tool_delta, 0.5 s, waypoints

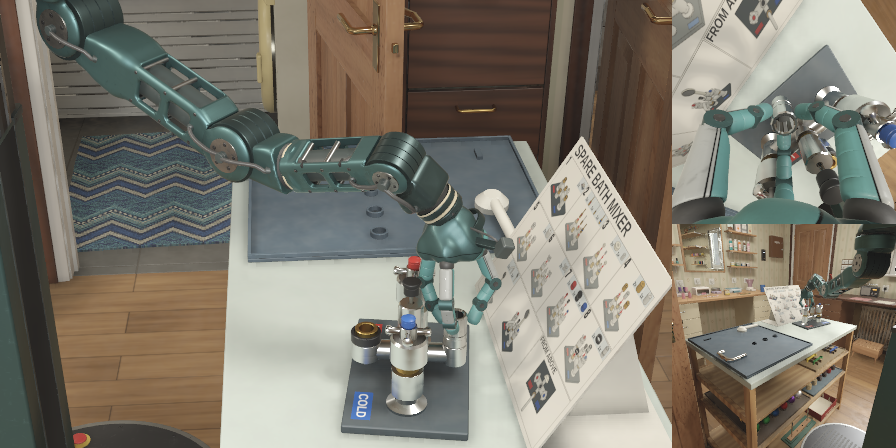R 159 847 1264, 7 98 -20, -97 3 -24, 31, tips 0 -24 152, 20 12 151, -21 12 151. Base. Camera 956, 0 48 88, 100 1 0

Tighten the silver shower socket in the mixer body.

R500500499500500464498t500500500i498499499m500500500 B500500500
